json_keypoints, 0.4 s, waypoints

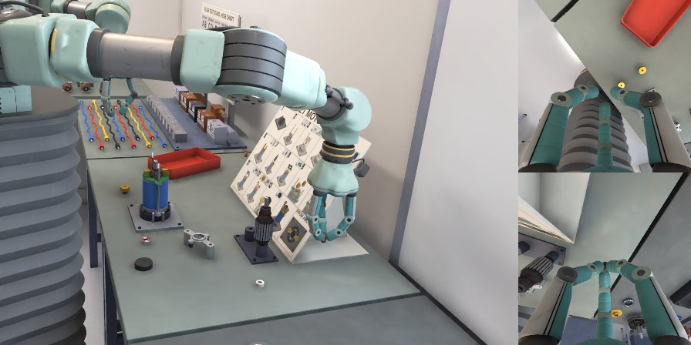R 528 -465 913, -4 0 -100, -47 -88 2, 6, tips 0 -10 147, 10 6 147, -10 6 147. L 427 208 1001, 0 0 -100, 92 -39 0, 21, tips 0 18 146, 16 -9 146, -17 -9 146. Base. Camera -199 -1061 1378, 63 69 -36, 76 -65 8
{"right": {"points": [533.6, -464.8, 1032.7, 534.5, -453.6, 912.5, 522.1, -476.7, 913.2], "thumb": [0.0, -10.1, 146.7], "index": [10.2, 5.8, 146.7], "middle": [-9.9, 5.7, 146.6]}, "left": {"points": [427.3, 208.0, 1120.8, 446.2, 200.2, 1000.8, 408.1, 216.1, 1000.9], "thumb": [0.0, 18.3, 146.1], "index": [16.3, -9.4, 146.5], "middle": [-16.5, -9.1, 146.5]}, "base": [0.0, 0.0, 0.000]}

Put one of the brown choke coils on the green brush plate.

{"right": {"points": [510.3, -379.9, 1107.5, 508.7, -376.5, 987.2, 501.9, -395.3, 988.4], "thumb": [0.0, -6.6, 144.9], "index": [4.3, 1.7, 143.6], "middle": [-5.2, 3.3, 144.0]}, "left": {"points": [427.1, 207.7, 1120.9, 445.9, 199.8, 1000.9, 408.1, 215.7, 1000.9], "thumb": [0.0, 17.9, 145.8], "index": [16.7, -8.8, 146.4], "middle": [-16.8, -9.2, 146.9]}, "base": [0.1, -0.1, 0.001]}
